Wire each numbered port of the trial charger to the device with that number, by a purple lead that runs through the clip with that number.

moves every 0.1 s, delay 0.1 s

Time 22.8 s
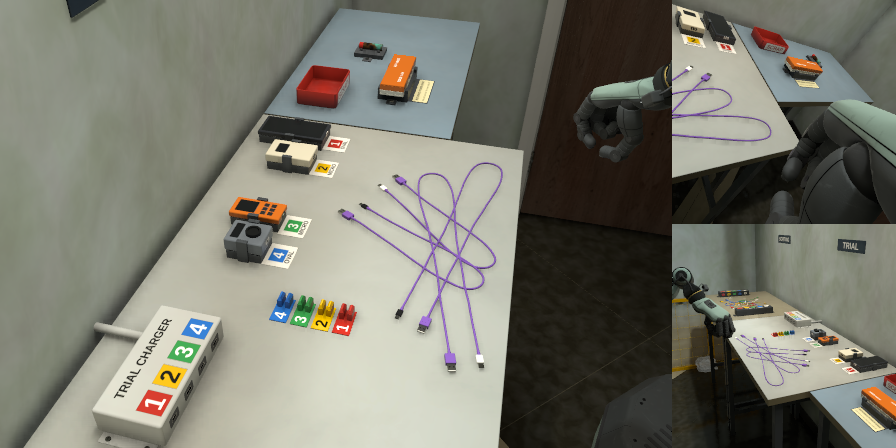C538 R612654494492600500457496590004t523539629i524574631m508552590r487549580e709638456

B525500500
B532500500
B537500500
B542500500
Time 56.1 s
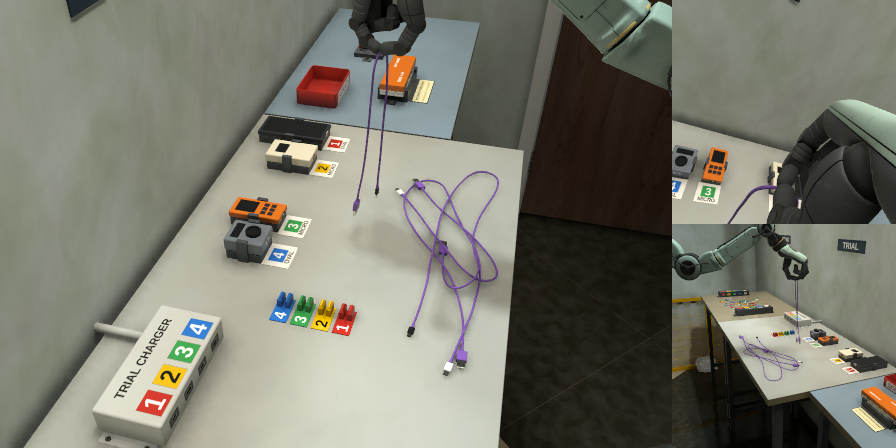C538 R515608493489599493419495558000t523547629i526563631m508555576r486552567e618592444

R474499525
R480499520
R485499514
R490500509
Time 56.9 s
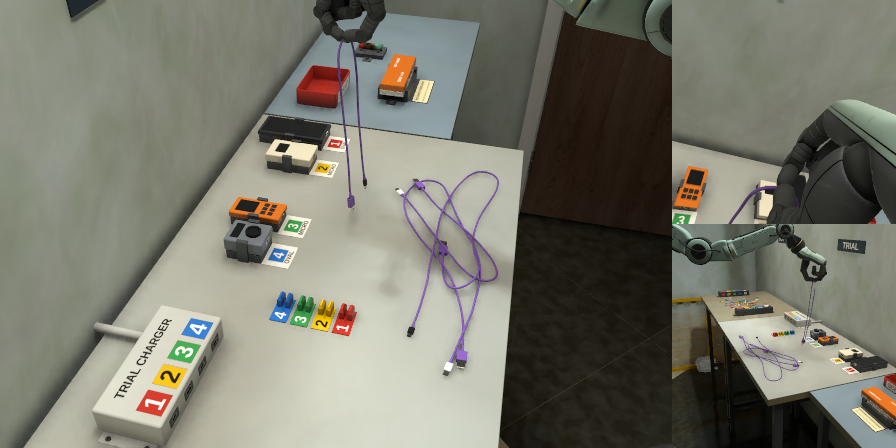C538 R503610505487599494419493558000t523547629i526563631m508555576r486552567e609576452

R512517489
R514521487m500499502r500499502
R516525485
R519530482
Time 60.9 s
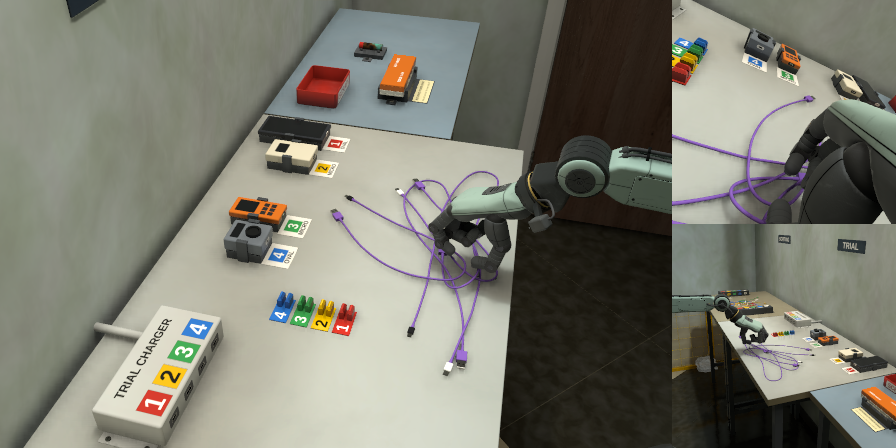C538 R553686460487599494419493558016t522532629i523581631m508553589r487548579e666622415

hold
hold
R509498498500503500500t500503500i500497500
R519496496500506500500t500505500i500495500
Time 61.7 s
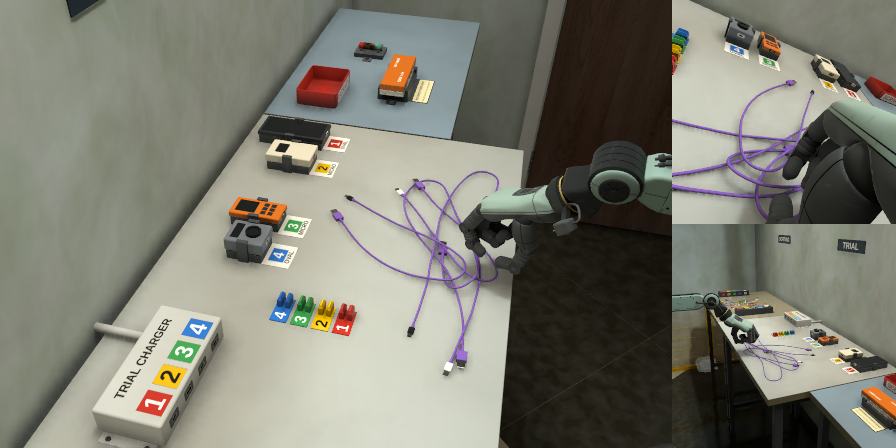C538 R565684457486599496428493569008t522537629i524575631m508553589r487548579e676623410

R502510500499501499500t500498499i500498499
R499504500t500501498i500496498m500500498r500500498
Rt500501500i499500500m500500501r500500501
Rt500501500i500499500m499500500r500500501
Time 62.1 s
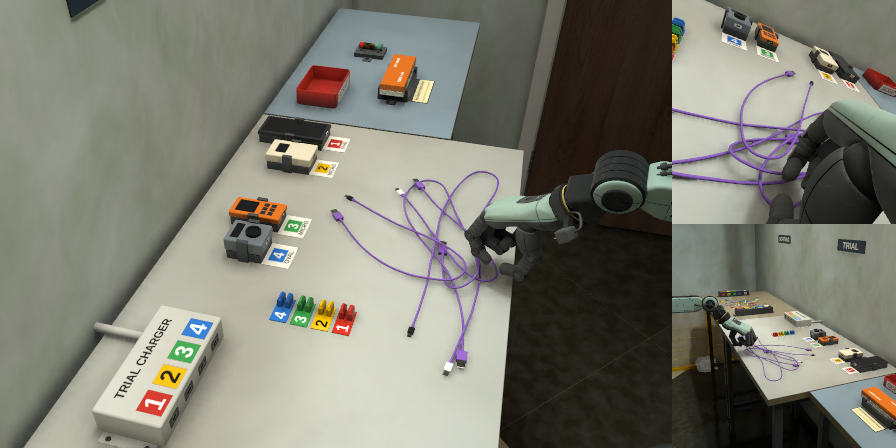C538 R566688457487599495429494570006t522537628i524572630m508553588r487548579e678623410

Rt500501501i500502501m500500501
hold
R500505501501500500500
R500514501
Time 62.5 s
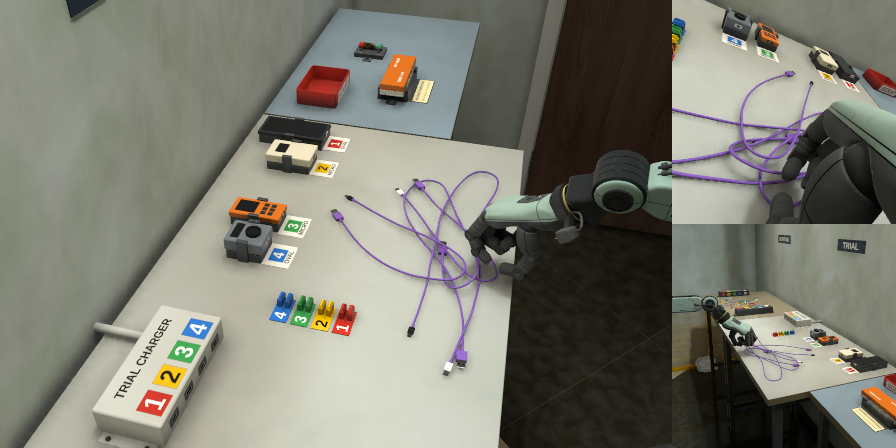C538 R566688457487599496429494570006t522538629i524574630m508552589r487548580e678623410

R500517500
R500513499
R500507500
R500503500
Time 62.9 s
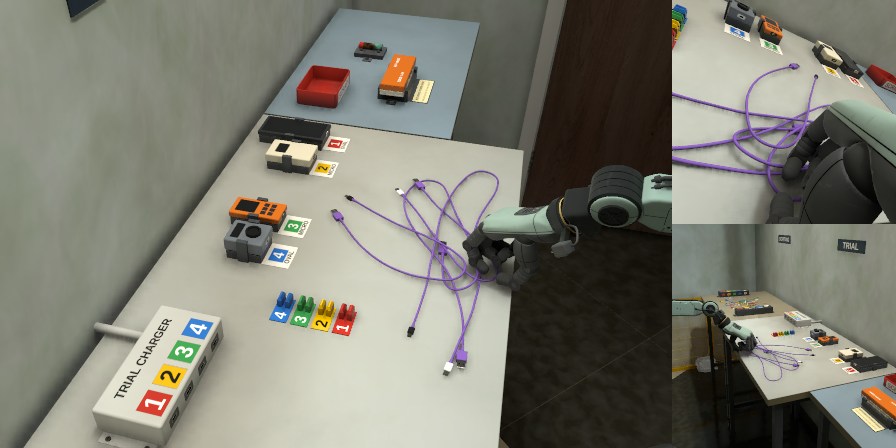C538 R566694457487599496429493570006t522538629i524574631m508552589r487548580e677623410

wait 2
Rt500504500i500497500
Rt500505500i500495500
Ri500495500
Rt500503500i501495500
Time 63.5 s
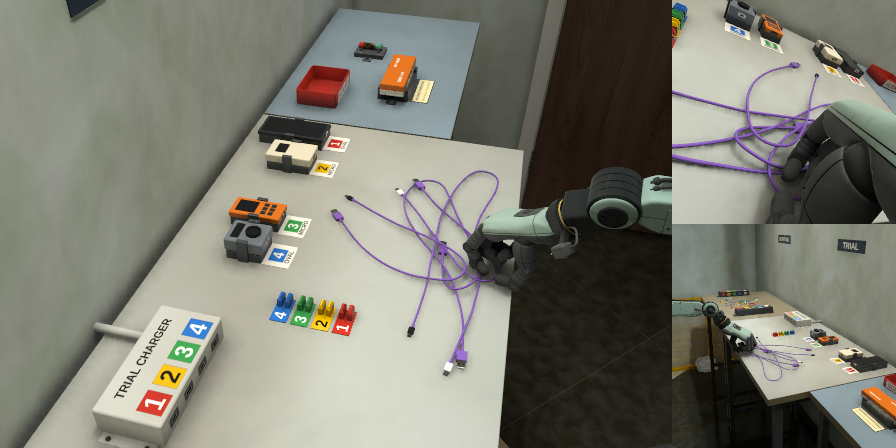C538 R566694457487599496429493570001t522542629i524572631m508552589r487548580e677623410

Rt500503500i501495500
Rt500503500i501495500
Rt500504500i500495500
R500501500t500504499i500495499
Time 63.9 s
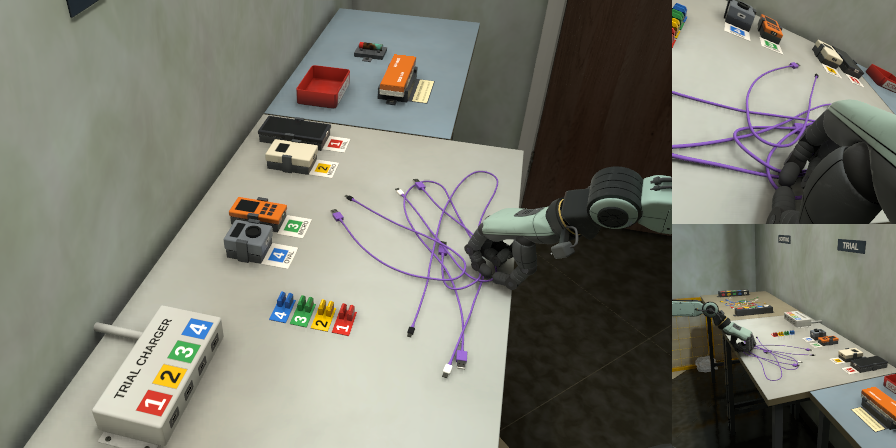C538 R566694457487599496429493570000t522545629i525566631m508552589r487548580e677623410

R500502500t500505500i501495499
Rt500505500i500499500
Rt500501499i500498499
Rt500505497i501494497m500500498r500500498
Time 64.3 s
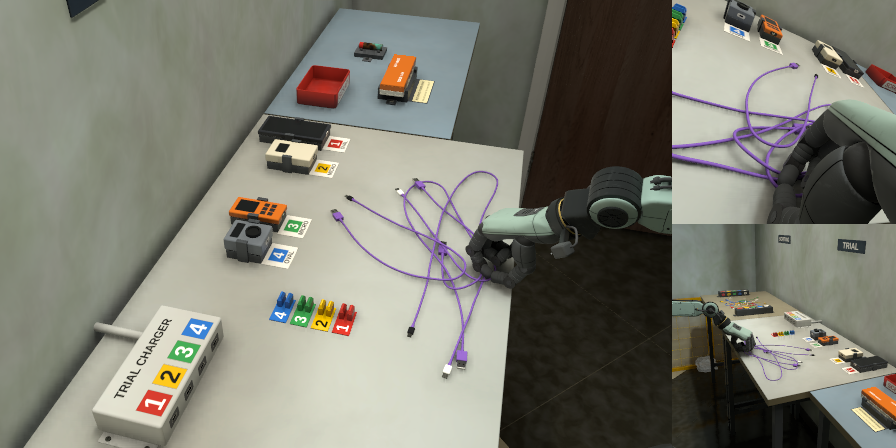C538 R566694457486599496429493570000t522548630i525563631m508552589r487548580e677623410

Rt501508495i502491495m500500496r500500496
R502498497t501509495i502490495
R505493492m500500496r500500496
R507490488m500500496r500500497
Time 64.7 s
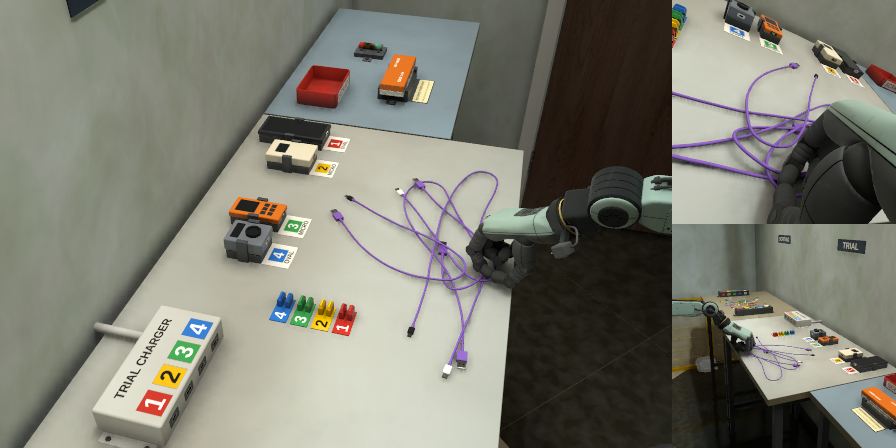C538 R566694457487599496429493570000t523548630i525563631m508553586r487548576e677623410

R510488484m500500496r500500497
R512487482500499500500m500500496r500501497
R513486481500498500500m500500496r500501497
R512483482500498500500m500500496r500501497
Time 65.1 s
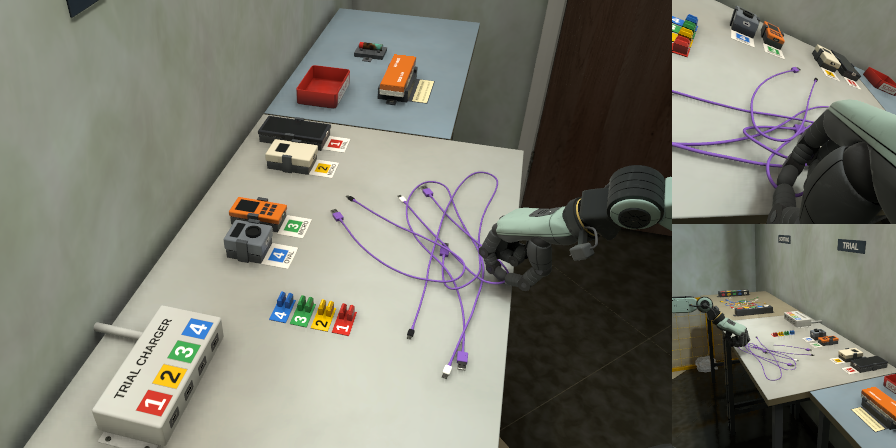C538 R570689450487599497428493569000t523548630i525563631m508553581r487549572e684623407

R510479484499498500500m500501497r500501497
R509475488499498500500m500501498
R507472490r500501498
R505471491500499500500r500502499
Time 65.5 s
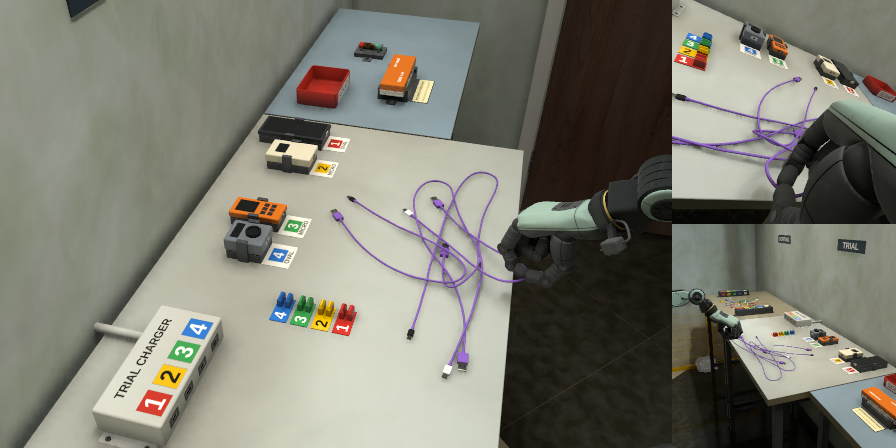C538 R575679443486599496426493567000t523548630i525563631m508554576r487550569e691623405

R505471492500499499500
R505470493
R504469493499498500500
R504472493
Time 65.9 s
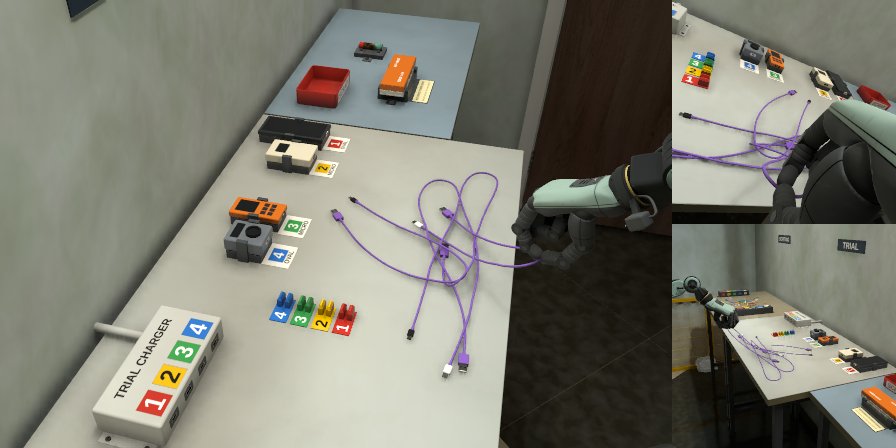C538 R578666439487599496426493567000t523548630i525563631m508554576r487552568e694623405

R503476494
R502484496
hold
R500499500
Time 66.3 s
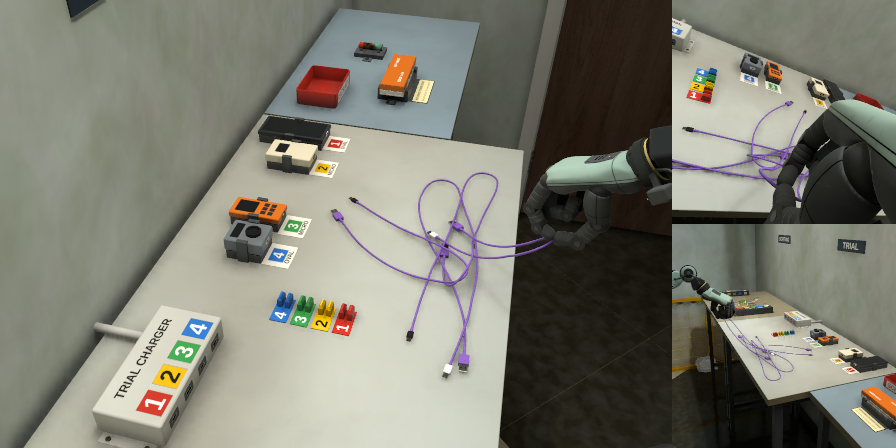C538 R579656437486599495425493566000t523548630i525563631m508554576r487552568e694623405

hold
hold
R502490497500498500500
R504480494
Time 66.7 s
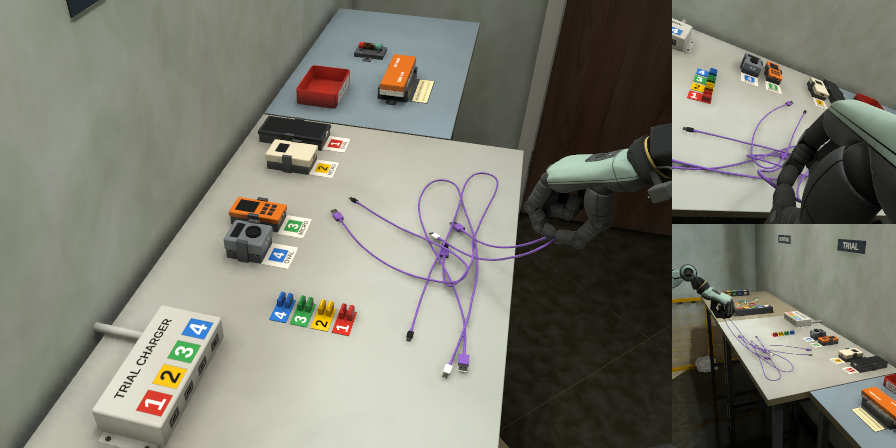C538 R579655437487599495424493565000t523548630i525563631m508554576r487552568e694623405

R505475493500497500500
R504473494500497499500
R502473497500497499500
R501473500500497500500t501510494
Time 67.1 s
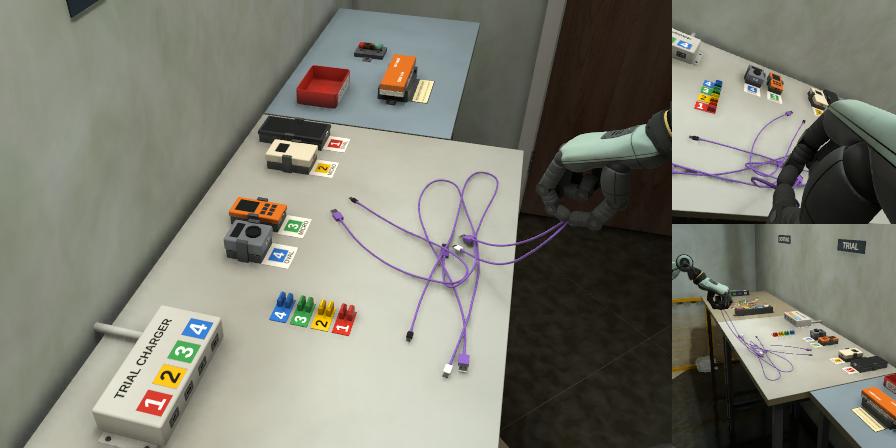C538 R581643434487599495422493562000t523548630i525563631m508554576r487552568e693623405

R500474503500497500500
R498474505500497499500
R496475508500497499500
R495475510500497500500
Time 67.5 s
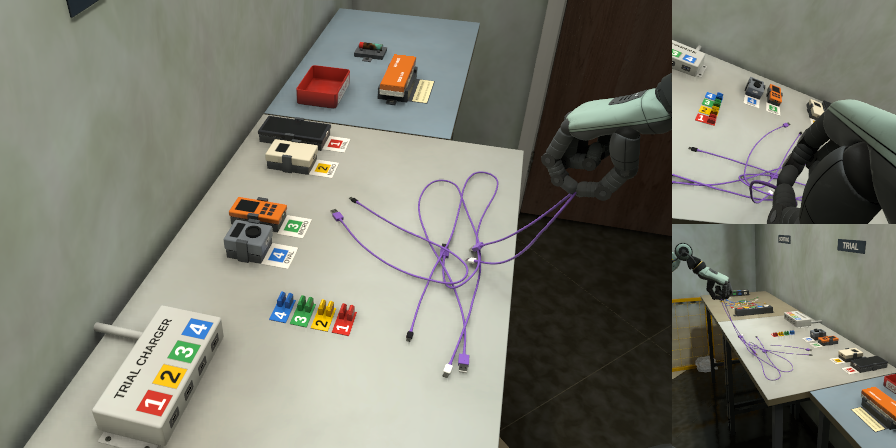C538 R581632435488599495419493558000t523548630i525563631m508554576r487552568e687623406

R494477511500497500500
R493478513
R492478515500498500500
R491480515500498500500
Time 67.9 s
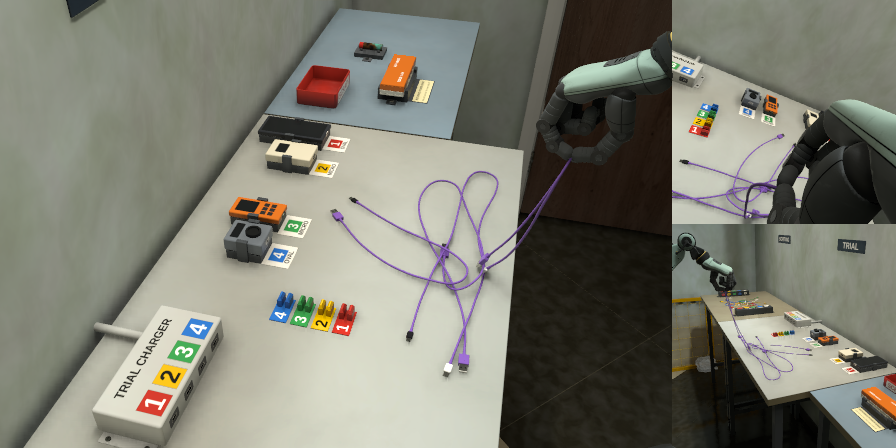C538 R578622441488599494417493555000t523548630i525563631m508554576r487552568e677623410

R490482516500498500500
R490483517500498500500
R490483518500498500500
R490483518
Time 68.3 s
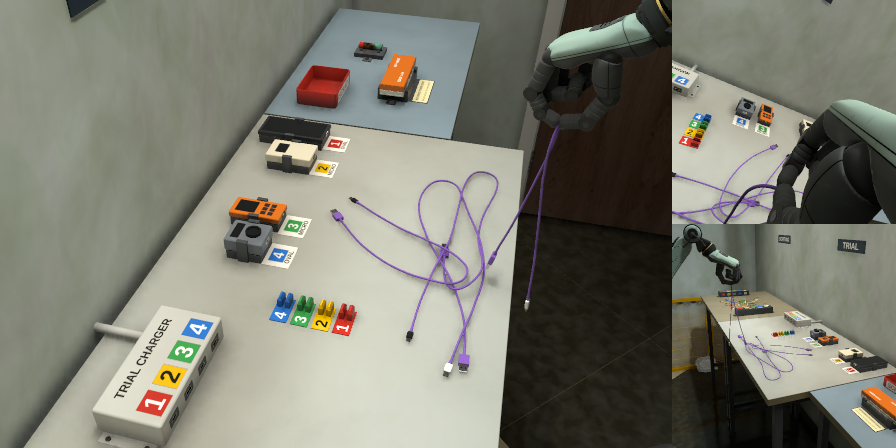C538 R574614448488599493415493552000t523548630i525563631m508554576r487552568e665621415

R490485516500499500500
R491487513
R495493508500499500500
hold
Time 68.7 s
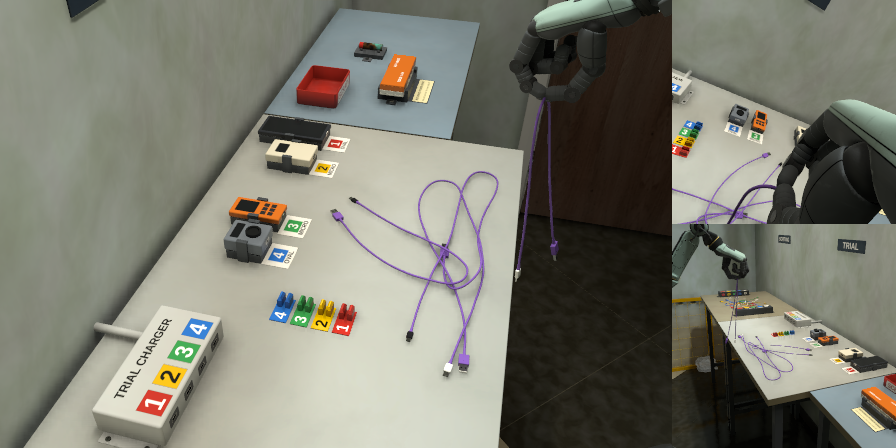C538 R570607455488599493414493551000t523548630i525563631m508554576r487552568e656619421

hold
hold
R500499500
hold
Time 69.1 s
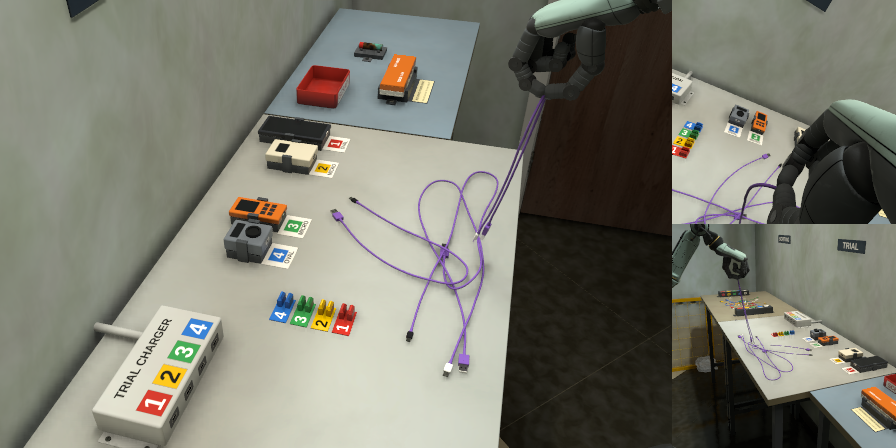C538 R570607455488599493414493550000t523548630i525563631m508554576r487552568e655618422

hold
hold
hold
hold
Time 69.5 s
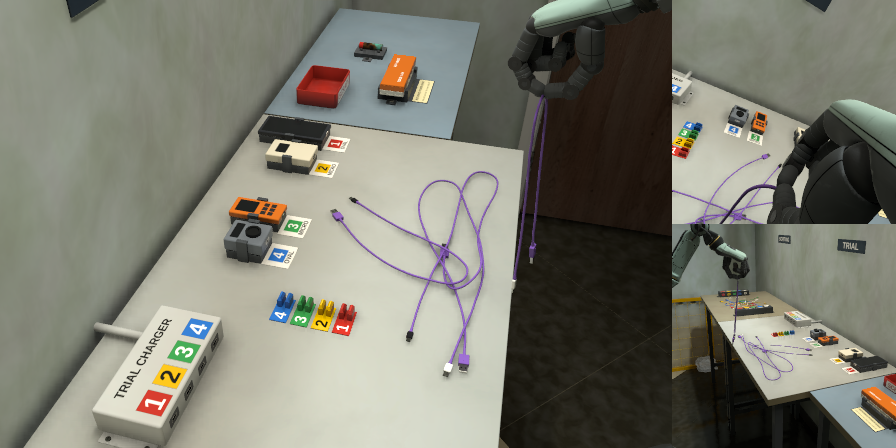C538 R570607455488599493414493550000t523548630i525563631m508554576r487552568e655618422

hold
hold
hold
hold
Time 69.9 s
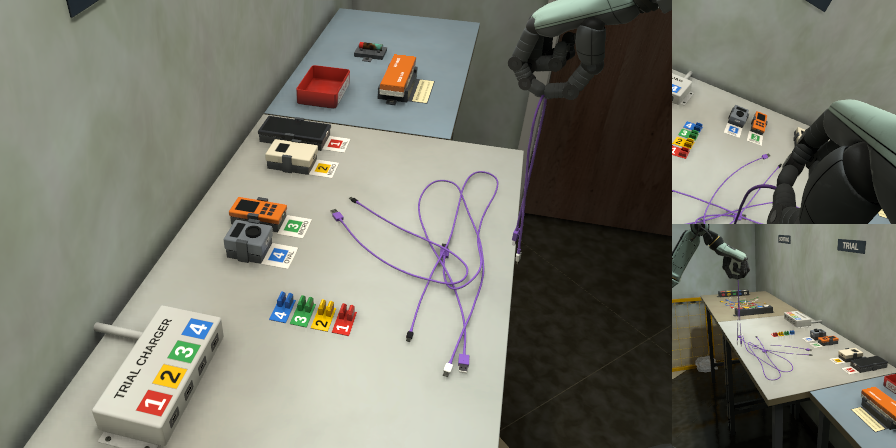C538 R570607455488599493414493550000t523548630i525563631m508554576r487552568e655618422

hold
hold
hold
hold
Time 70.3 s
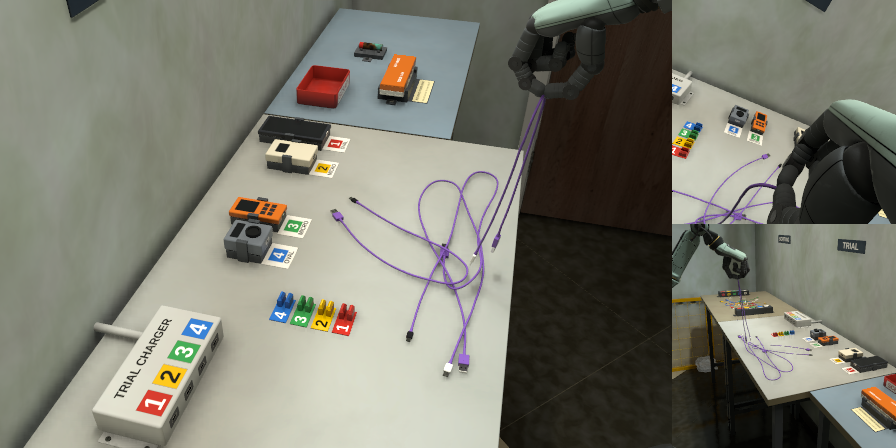C538 R570607455488599493414493550000t523548630i525563631m508554576r487552568e655618422

R498500503
R496500507
R492500513500501500500
R488500519
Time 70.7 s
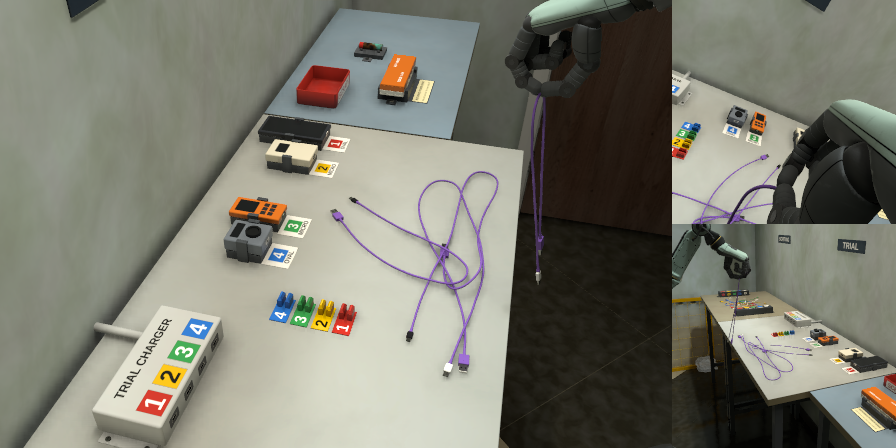C538 R568607457488599493414493550000t523548630i525563631m508554576r487552568e654618423

R484500526500501500500
R480500532500502500500
R475499539
R471499546501502500500
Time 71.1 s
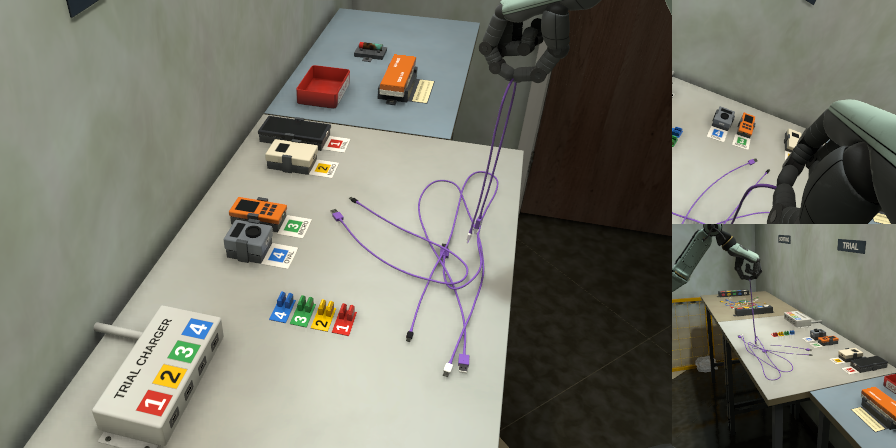C538 R561607469488599493415494552000t523548630i525563631m508554576r487552568e648615429

R467500553501503501500
R464500558501503501500
R465499556
R467499553501502501500
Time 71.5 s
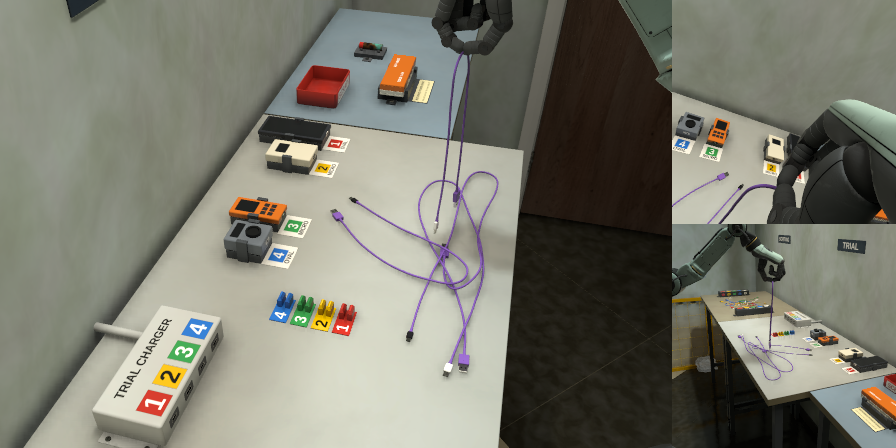C538 R546607493489599493417494555000t523548630i525563631m508554576r487552568e637606441

R469499550501503501500
R471499546501503501500
R473499543
R475499540502502501500
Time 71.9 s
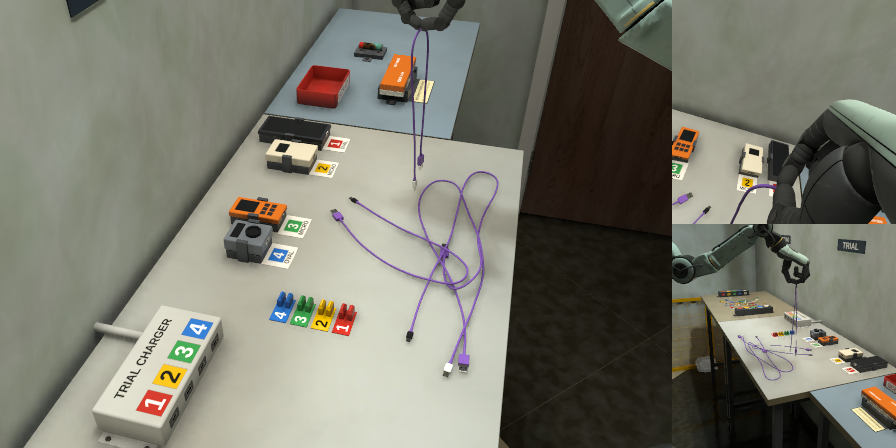C538 R533607515489599493418495557000t523548630i525563631m508554576r487552568e627593454

R477499537
R478500534501502502500
R480499530501502502500
R483499527501502501500
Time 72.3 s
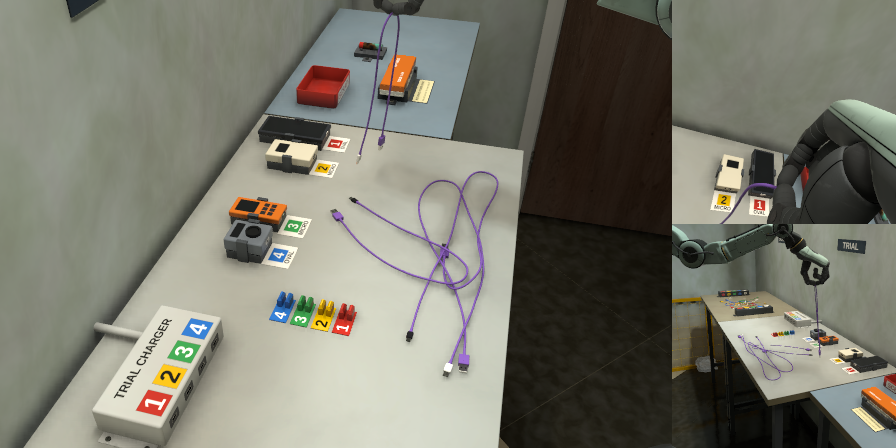C538 R523607531488599493420494559000t523548630i525563631m508554576r487552568e619578464

R485499524
R486499521
R489499517501501501500
R492500512
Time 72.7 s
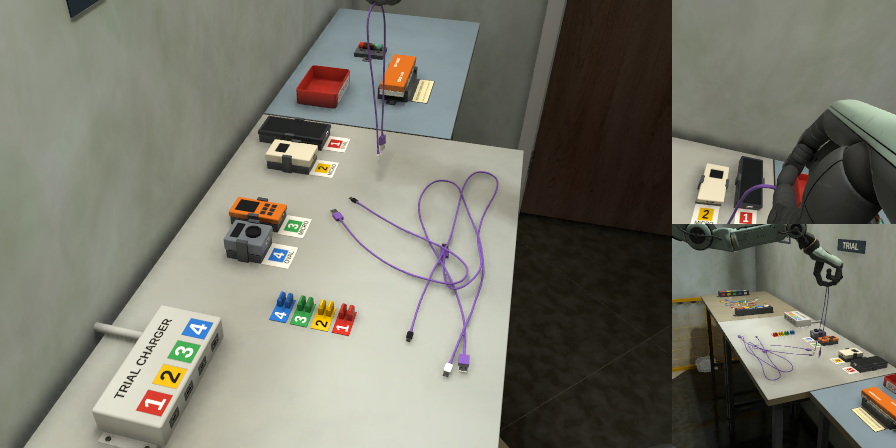C538 R517607541488599493420494560000t523548630i525563631m508554576r487552568e614561471

R496502506
R501504501501501500500
R505508497
R509513494
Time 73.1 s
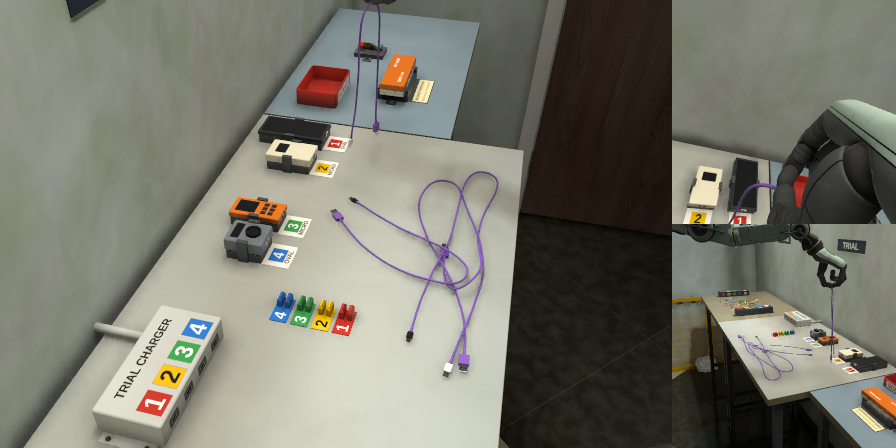C538 R516609543488599494421494561000t523548630i525563631m508554576r487552568e612554474

R512517492
R516521491
R519526490
R522531488
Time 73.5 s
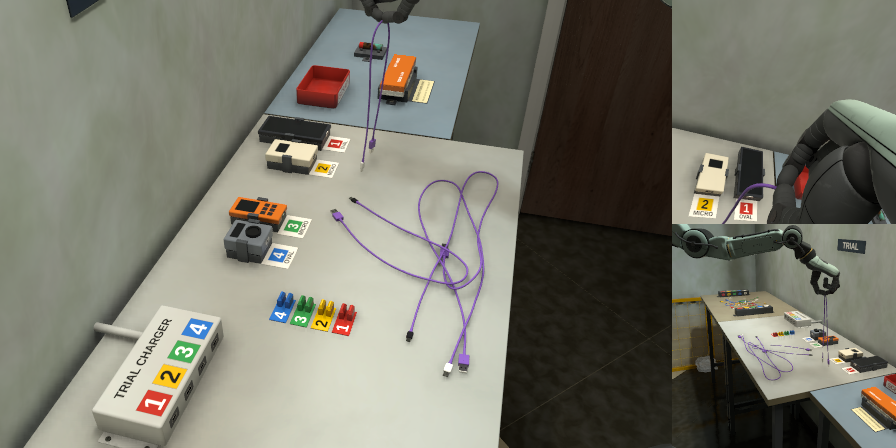C538 R522617540488599495421493561000t523548630i525563631m508554576r487552568e617568470

R525534486
R528538485
R530541484
R530543483
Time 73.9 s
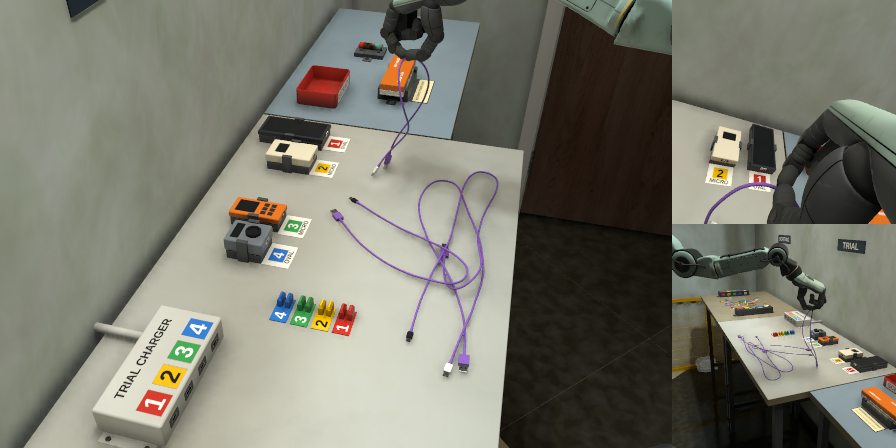C538 R533633534487599495421493561000t523548630i525563631m508554576r487552568e627586463

R531544483
R531544483
R531543483
R531543483
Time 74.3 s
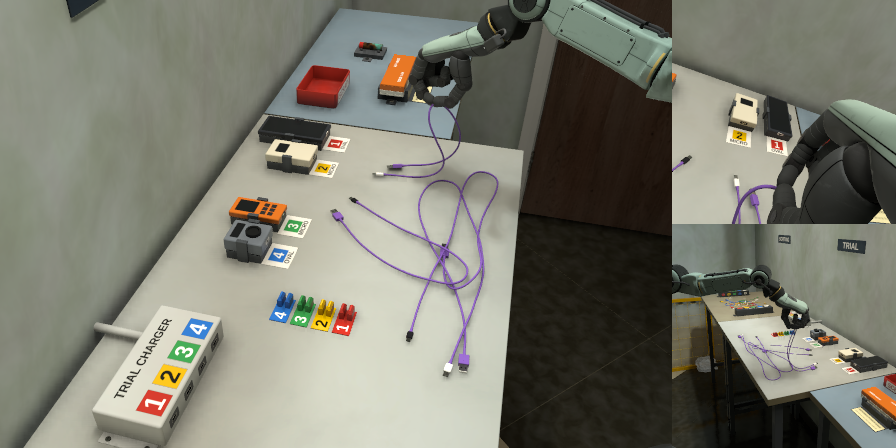C538 R547652526487599495421493561000t523548630i525563631m508554576r487552568e639601453

R531543483
R531543483
R531542483
R528539484
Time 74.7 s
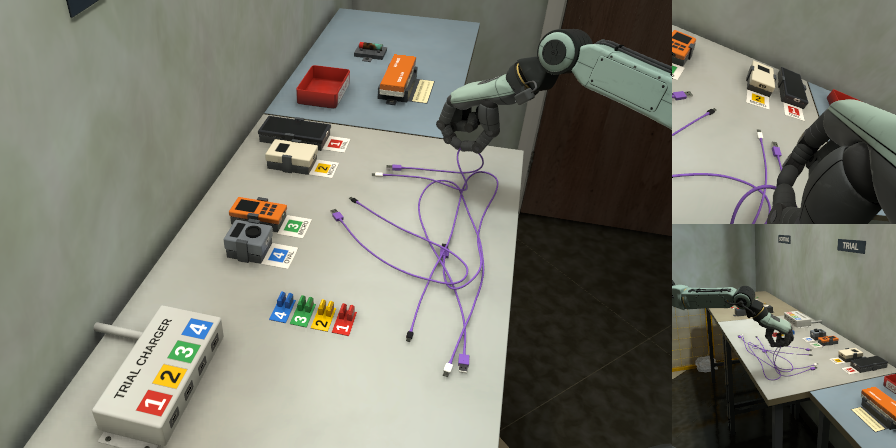C538 R561671518487599495421493561000t523548630i525563631m508554576r487552568e650611444

R525536486
R521529489
R516522491
R510514494
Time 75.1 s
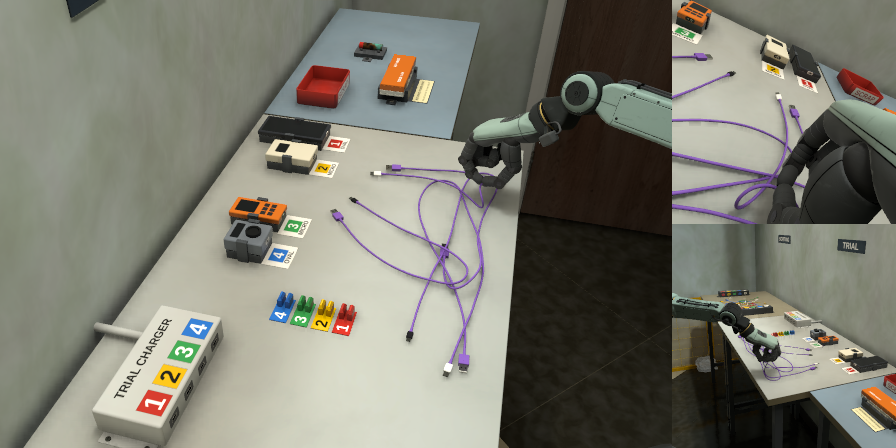C538 R571685513487599495421493561000t523548630i525563631m508554576r487552568e659616436

R506509496
hold
R501501500
hold
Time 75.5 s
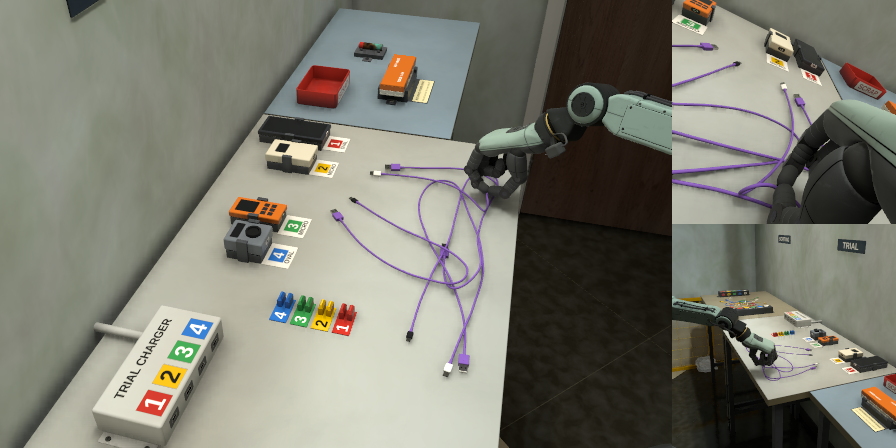C538 R573689511487599495421493561000t523548630i525563631m508554576r487552568e661617435

R500500500
hold
hold
Rt501509494i502492494
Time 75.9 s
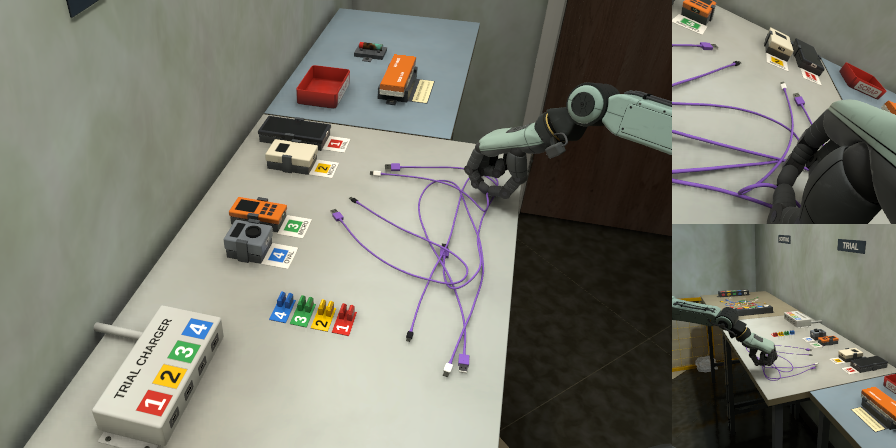C538 R573689511488599495421493561000t523548630i525563631m508554576r487552568e661617435

Rt500503497i500499497m500499503r500498503
Rt499491501i498511499m500500507r500499506
Rt499484501i497517500m499499512r500497510
Rt500484502i498516501m499499509r500497508
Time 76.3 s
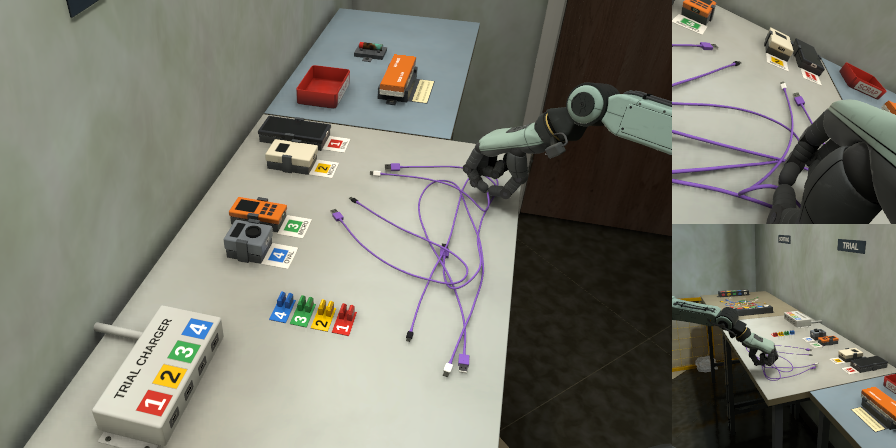C538 R573689511488599495421494561000t522544629i525569630m508553581r487550572e661617435

Rm500500506r500499505
Rt500498499i499503500r500500502
Rt500500498
hold
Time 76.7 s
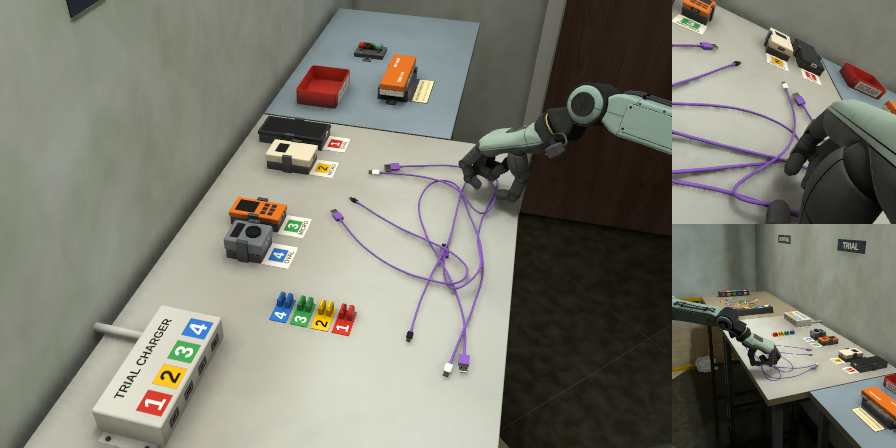C538 R573689511488599495421494561016t522532630i523581631m508553589r487548579e661617435

hold
hold
hold
hold
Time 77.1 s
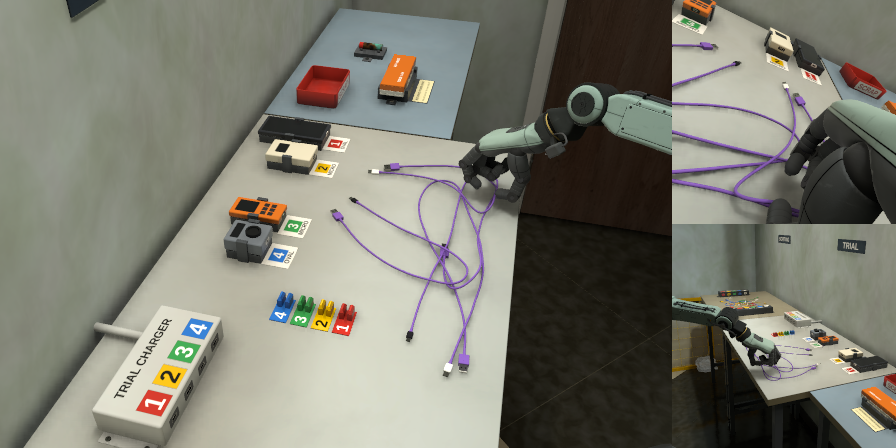C538 R573689511488599495421493561016t523532629i523581631m508553590r487548579e661617435

hold
hold
hold
hold
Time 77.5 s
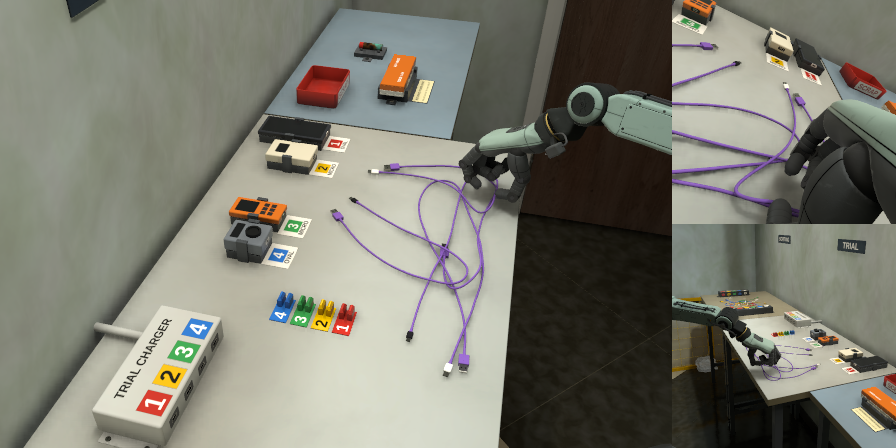C538 R573689511488599495421494561016t523532629i523581631m508553590r487548579e661617435

hold
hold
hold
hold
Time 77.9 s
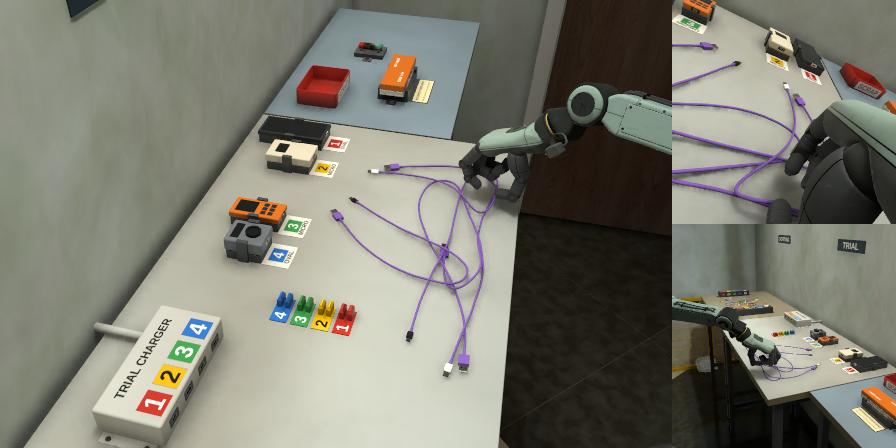C538 R573689511488599495421494561016t523532629i523581631m508553590r487548579e661617435

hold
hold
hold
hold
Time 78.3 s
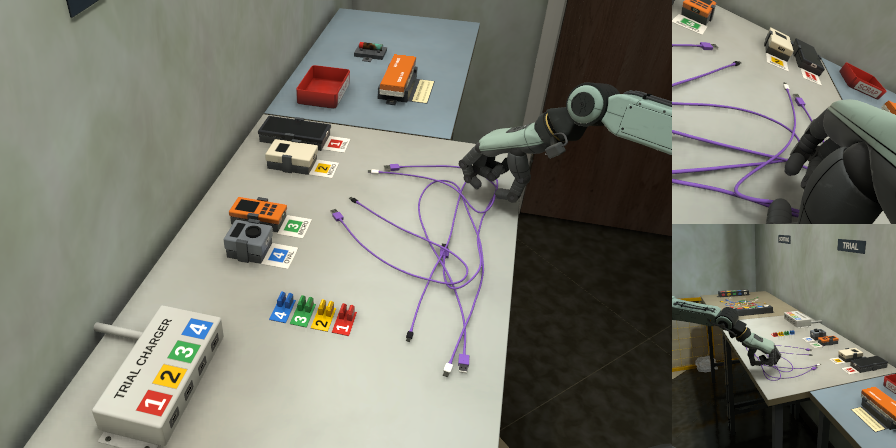C538 R573689511488599495421494561016t523532629i523581631m508553590r487548579e661617435

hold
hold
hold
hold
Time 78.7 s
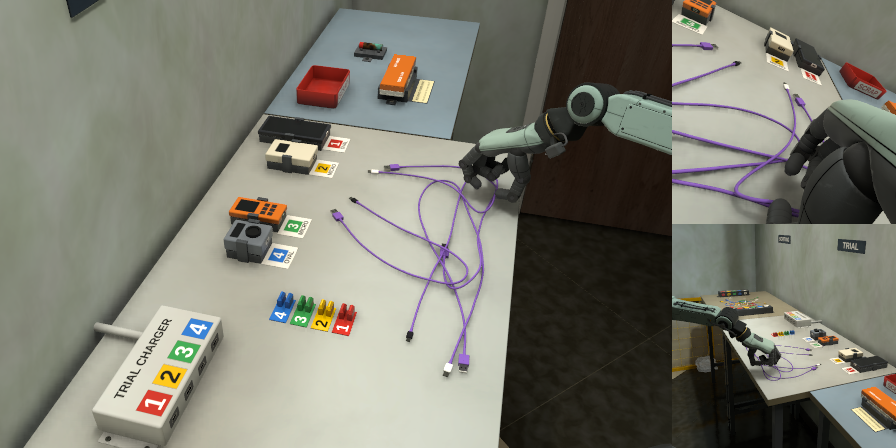C538 R573689511488599495421493561016t523532629i523581631m508553590r487548579e661617435

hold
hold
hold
R500493500t499501500i500498500
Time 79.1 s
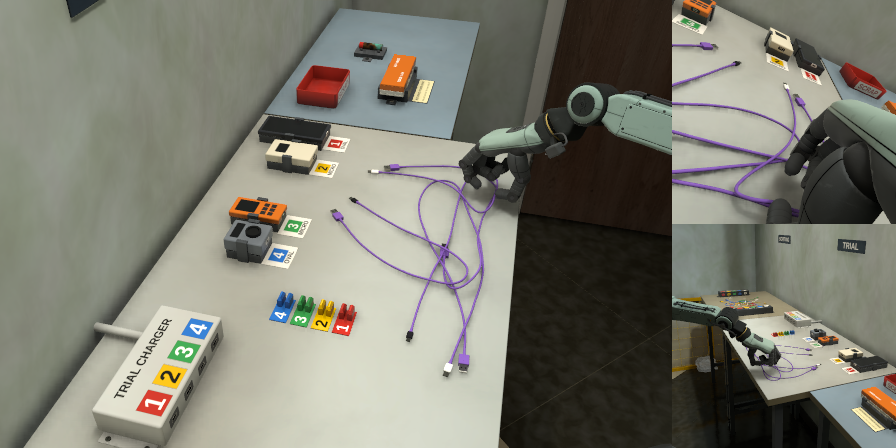C538 R573689511488599495421494561016t523532629i523581631m508553590r487548579e661617435

R500487500t500505500i501495500
R500486500i501495500
R500488499i501495500
R500493499
